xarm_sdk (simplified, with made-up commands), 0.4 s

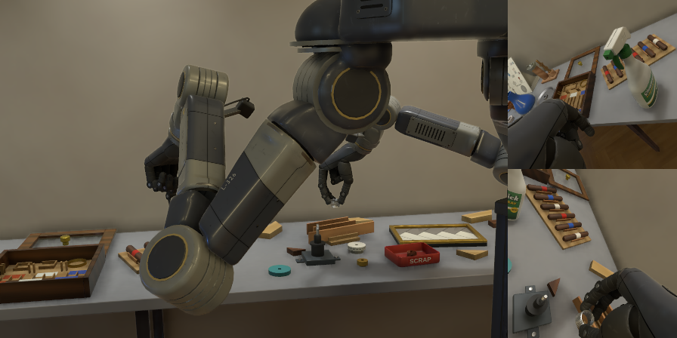R 514 -205 138, 0 0 -100, 95 30 0, 11, tips 15 33 124, 26 60 126, 6 58 125, -10 43 56, -22 42 51. L 428 259 225, 0 0 -100, -100 0 0, 31, tips 15 -15 124, 15 -78 125, 7 -44 74, -10 -40 66, -21 -39 60. Base. Camera -469 762 487, 79 -58 -20, -60 -80 -3
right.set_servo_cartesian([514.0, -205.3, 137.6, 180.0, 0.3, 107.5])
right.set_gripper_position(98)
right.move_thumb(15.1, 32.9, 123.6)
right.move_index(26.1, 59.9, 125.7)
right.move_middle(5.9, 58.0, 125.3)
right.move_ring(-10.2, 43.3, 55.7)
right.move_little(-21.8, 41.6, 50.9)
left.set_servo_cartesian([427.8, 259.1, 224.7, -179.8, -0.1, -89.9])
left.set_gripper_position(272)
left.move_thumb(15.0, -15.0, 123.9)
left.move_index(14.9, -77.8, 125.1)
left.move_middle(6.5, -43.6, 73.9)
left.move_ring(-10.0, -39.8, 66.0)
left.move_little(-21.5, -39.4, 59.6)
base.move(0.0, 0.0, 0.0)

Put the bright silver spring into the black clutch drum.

right.set_servo_cartesian([510.5, -144.7, 126.2, 180.0, 0.2, 114.2])
right.set_gripper_position(0)
right.move_thumb(19.2, 64.8, 109.0)
right.move_index(20.1, 38.9, 116.7)
right.move_middle(5.1, 42.2, 117.2)
right.move_ring(-10.3, 43.7, 55.4)
right.move_little(-21.4, 41.6, 50.9)
left.set_servo_cartesian([427.8, 259.4, 224.6, -179.8, -0.1, -89.9])
left.set_gripper_position(273)
left.move_thumb(15.0, -14.4, 123.9)
left.move_index(14.9, -78.1, 125.0)
left.move_middle(6.5, -43.6, 74.0)
left.move_ring(-10.0, -39.9, 66.1)
left.move_little(-21.3, -39.5, 59.3)
base.move(-0.2, 0.0, 0.0)
